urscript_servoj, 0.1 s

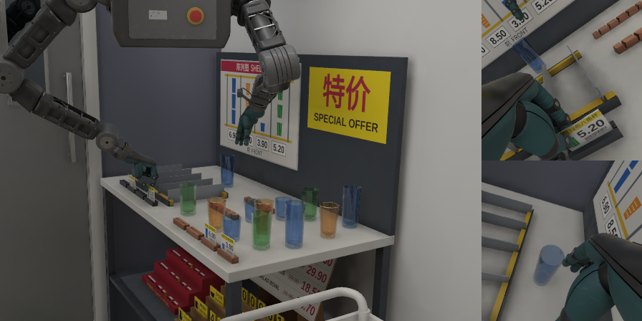R joints -58 2 17 138 32 -54 -11, 194 -283 189, -13 20 -97, 99 -2 -14, 96, tips 15 -12 123, 21 106 124, 4 106 125, -13 107 122. L joints 12 49 -89 107 -7 -16 28, 154 58 52, 2 -13 -99, -30 95 -13, 0, tips 15 -40 124, 24 -52 126, 6 -53 125, -10 -43 56. Torso joints 645. Base. Camera -1637 226 519, 94 -26 -20, -26 -96 1
servoj([-1.0175, 0.0397, 0.2962, 2.4047, 0.5660, -0.9483, -0.1842]) # right
rq_move(0) # right
set_thumb([0.015, -0.012, 0.123]) # right
set_index([0.021, 0.106, 0.124]) # right
set_middle([0.004, 0.106, 0.125]) # right
set_ring([-0.013, 0.107, 0.122]) # right
servoj([0.2030, 0.8477, -1.5597, 1.8702, -0.1251, -0.2808, 0.4926]) # left
rq_move(255) # left
set_thumb([0.015, -0.040, 0.124]) # left
set_index([0.024, -0.052, 0.126]) # left
set_middle([0.006, -0.053, 0.125]) # left
set_ring([-0.010, -0.043, 0.056]) # left
set_torso([0.645])
set_base([0.000, 0.000, 0.0000])

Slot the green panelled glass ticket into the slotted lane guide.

servoj([0.1446, 0.8424, -1.5123, 1.8713, -0.1930, -0.2930, 0.4924]) # left
set_thumb([0.017, -0.051, 0.120]) # left
set_index([0.022, -0.046, 0.123]) # left
set_middle([0.006, -0.048, 0.123]) # left
set_ring([-0.010, -0.043, 0.055]) # left
